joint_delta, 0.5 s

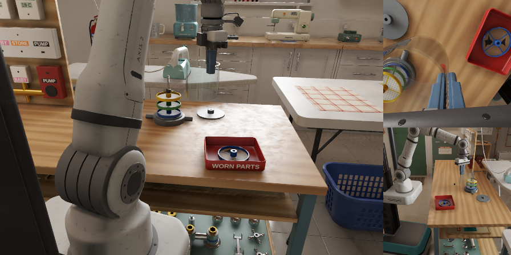R joints 4 19 89 -1 71 -137, 587 -42 238, 1 -1 -100, -73 -68 0, 3. Torso joints 405. Base. Camera -239 -246 431, 86 28 -43, 31 -95 2

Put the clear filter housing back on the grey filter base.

R404529338505633595497 B500500500
